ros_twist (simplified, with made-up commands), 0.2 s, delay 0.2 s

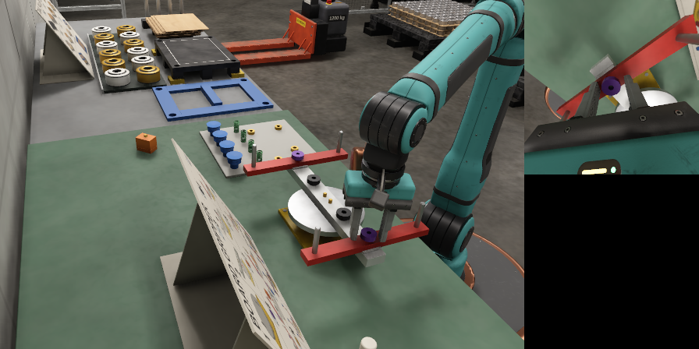R 500 208 101, 0 0 -100, 91 -42 0, 42. Base. Camera 942 716 632, -34 -77 -54, -92 38 4

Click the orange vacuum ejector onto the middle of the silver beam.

twist: {linear: {x: 0.002, y: 0.001, z: 0.057}, angular: {x: 0.00, y: 0.00, z: 0.00}}
gripper: {position: 0.042}
cmd_vel: {linear: {x: 0.000, y: 0.000}, angular: {z: 0.00}}
